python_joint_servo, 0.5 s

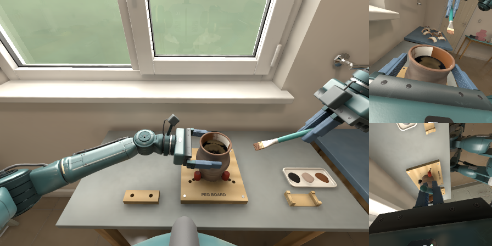R joints 119 77 -105 113 119 -86 131, 380 -292 260, 1 38 -92, -100 6 1, 11. L joints 52 30 -73 96 135 -30 101, 431 -91 151, -1 -99 -12, -100 1 0, 110. Torso joints 322. Base. Head 0 40. Camera 114 -1 519, 77 0 -64, 0 -100 0
right.servo_j([2.084, 1.351, -1.829, 1.974, 2.075, -1.508, 2.280])
right.gripper.move(0.011)
left.servo_j([0.910, 0.531, -1.276, 1.675, 2.356, -0.527, 1.762])
left.gripper.move(0.110)
torso.move(0.322)
base.move(0.000, 0.000, 0.000)
head.move(-0.001, 0.698)

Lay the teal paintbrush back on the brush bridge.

right.servo_j([1.863, 1.611, -1.934, 1.858, 2.211, -1.348, 1.757])
right.gripper.move(0.000)
left.servo_j([0.835, 0.777, -1.125, 1.767, 2.452, -0.712, 1.704])
head.move(-0.003, 0.697)
